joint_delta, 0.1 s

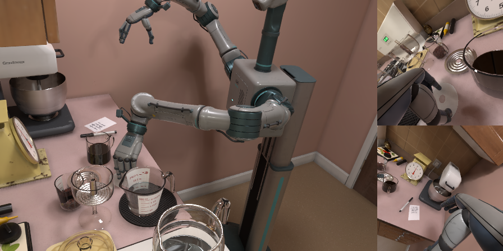R joints 151 43 65 91 -41 -96 67, 531 -153 1254, 0 0 -100, 100 9 0, 93, tips 15 -10 122, 21 103 119, 4 105 123, -13 105 119, -28 101 98. L joints 114 46 62 96 40 104 -107, 596 255 942, -3 -6 -100, -55 -83 6, 27, tips 15 -15 122, 15 -78 123, 7 -36 87, -8 -32 78, -18 -32 71. Torso joints 770. Camera 616 1107 1631, -22 -83 -51, -98 20 9

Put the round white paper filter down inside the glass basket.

L497500500500499497503497t500497500i500499500m499500500r500500500l501500500
